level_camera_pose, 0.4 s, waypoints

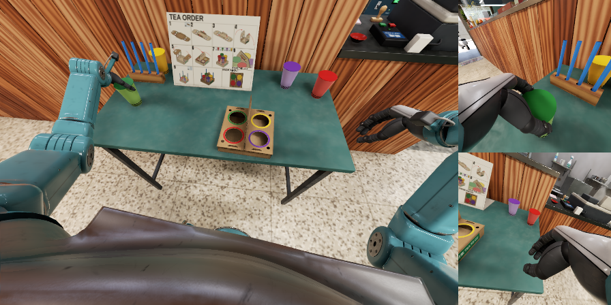R 372 340 260, -30 94 16, 44 -1 90, 21, tips 15 29 124, 21 65 125, 4 65 125. L -463 434 604, 26 85 46, 87 0 -50, 70, tips 15 -6 125, 21 -91 126, 4 -90 125. Base. Camera 533, 0 86 51, 100 0 0
R593585315470594516544499590021t500500500i500500500m500500500 L384608401526585546587500450070t500500500i500500500m500500500 B500500500

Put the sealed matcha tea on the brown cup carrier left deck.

R593585315470594516543498590021i500501500 L388602400527585546586500449055t502462494i499525499m500514498
